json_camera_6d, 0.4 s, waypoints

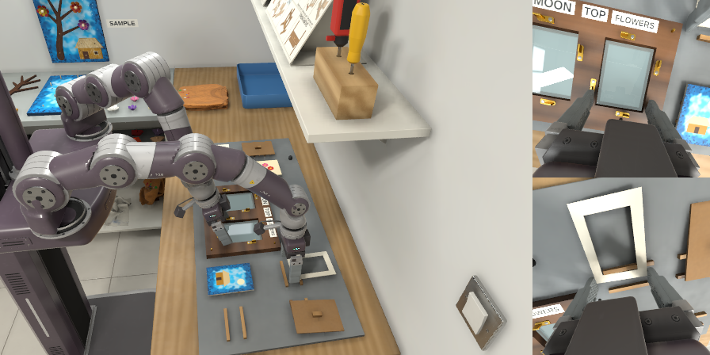R 67 244 1112, -2 83 55, 18 55 -82, 89. L -123 149 1190, 28 70 65, 17 63 -75, 94. Base. Camera 1709, 3 -78 -62
{"right": {"position": [0.067, 0.244, 1.112], "rotation": [0.984, -0.085, 0.157, 0.177, 0.548, -0.818], "gripper": 0.089}, "left": {"position": [-0.123, 0.149, 1.190], "rotation": [0.944, -0.325, -0.059, 0.171, 0.634, -0.755], "gripper": 0.094}, "base": [0.000, 0.000, 0.000]}

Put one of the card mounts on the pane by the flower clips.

{"right": {"position": [0.066, 0.235, 1.106], "rotation": [0.984, -0.083, 0.158, 0.178, 0.546, -0.819], "gripper": 0.083}, "left": {"position": [-0.117, 0.142, 1.161], "rotation": [0.940, -0.303, -0.159, 0.059, 0.603, -0.796], "gripper": 0.094}, "base": [0.000, 0.000, 0.000]}
